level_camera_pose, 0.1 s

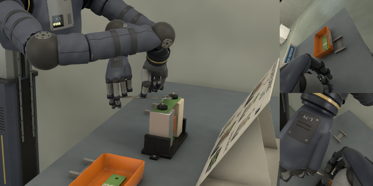R 22 441 1263, -18 97 -18, 5 19 98, 2, tips 18 33 107, 19 57 108, 7 44 64, -10 42 58, -22 41 52. L -56 456 1267, 13 99 -1, 5 1 100, 6, tips 15 -37 124, 23 -57 125, 6 -58 125, -10 -40 66, -22 -39 60. Base. Camera 585, 1 32 95, 100 -3 0
R506610566482597482505519598002t500500500i500500500m500500500r500500500l500500500 L486614567513599499505501600006t500500500i500500500m500500500r500500500l500500500 B500500500

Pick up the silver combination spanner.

R505611566482597482505519598000t500503497i500496498r500499500 L486614567513599499505501600007t500501500
